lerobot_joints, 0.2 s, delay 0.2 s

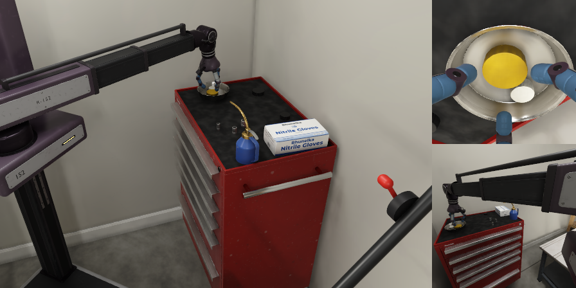R joints -73 197 223 1 -81 -73, 310 862 69, 3 16 -99, -82 56 6, 61, tips 0 -38 146, 33 19 146, -33 19 146. Torso joints 792. Camera 1029 -630 852, -35 75 -56, 91 42 0
{"j1.pos": -73.0, "j2.pos": 196.8, "j3.pos": 223.2, "j4.pos": 0.8, "j5.pos": -80.6, "j6.pos": -72.5, "grip.pos": 43, "thumb_x.pos": 0.0, "thumb_y.pos": -38.2, "thumb_z.pos": 146.2, "index_x.pos": 33.1, "index_y.pos": 18.8, "index_z.pos": 146.3, "middle_x.pos": -33.4, "middle_y.pos": 19.4, "middle_z.pos": 146.5, "t1.pos": 792.0}

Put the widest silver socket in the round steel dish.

{"j1.pos": -72.2, "j2.pos": 193.1, "j3.pos": 219.5, "j4.pos": 0.6, "j5.pos": -79.9, "j6.pos": -71.8, "grip.pos": 39, "thumb_x.pos": 0.0, "thumb_y.pos": -34.2, "thumb_z.pos": 146.2, "index_x.pos": 30.1, "index_y.pos": 16.9, "index_z.pos": 146.2, "middle_x.pos": -29.3, "middle_y.pos": 17.4, "middle_z.pos": 146.5, "t1.pos": 794.2}
